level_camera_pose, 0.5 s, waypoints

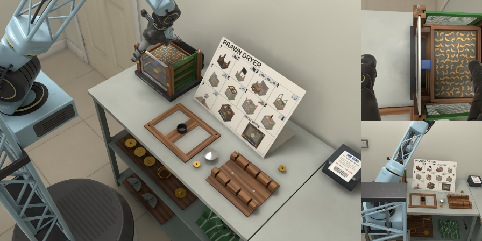R -120 855 1188, -24 88 40, 77 -8 63, 152, tips 0 -88 178, 30 121 160, 0 90 178, -30 121 160. Camera 1066, 0 74 67, 100 0 0
R470714547476588540577492563152t500500500i500500500m500500500r500500500

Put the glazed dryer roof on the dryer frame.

R475712535497594535576479561138t500508498i500504497m500488499r500503497
